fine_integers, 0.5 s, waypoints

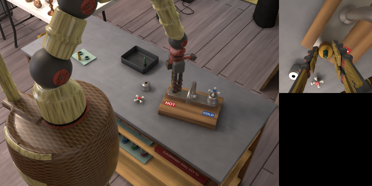R 579 -162 104, 0 0 -100, -68 -73 0, 34. Base. Camera -399 -636 1178, 57 40 -72, 54 -84 -4
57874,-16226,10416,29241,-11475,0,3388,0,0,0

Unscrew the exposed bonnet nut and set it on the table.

57816,-16224,10360,30546,-7330,-16,4470,-7,-2,-1
